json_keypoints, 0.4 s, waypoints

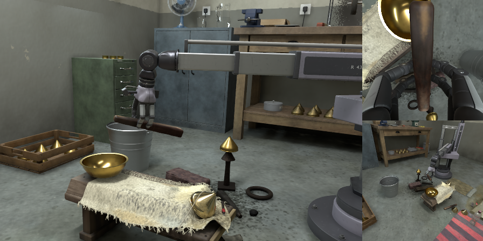R 856 -348 400, 9 -17 -98, 16 -97 18, 29, tips 19 -22 146, 18 23 146, -18 23 146, -18 -23 146. Camera 1055 792 662, -29 -93 -21, -96 29 3
{"arm": {"points": [845.2, -328.0, 518.2, 852.3, -324.2, 396.0, 860.3, -371.7, 404.8], "thumb": [18.5, -22.0, 145.7], "index": [18.4, 23.0, 145.9], "middle": [-18.4, 23.5, 146.3], "ring": [-18.4, -23.1, 145.9]}}

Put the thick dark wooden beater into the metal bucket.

{"arm": {"points": [827.1, -473.7, 521.7, 853.3, -480.3, 403.5, 853.0, -513.7, 410.2], "thumb": [18.5, 3.0, 134.7], "index": [18.4, -13.7, 126.8], "middle": [-18.4, -13.8, 126.9], "ring": [-18.4, 14.0, 126.7]}}
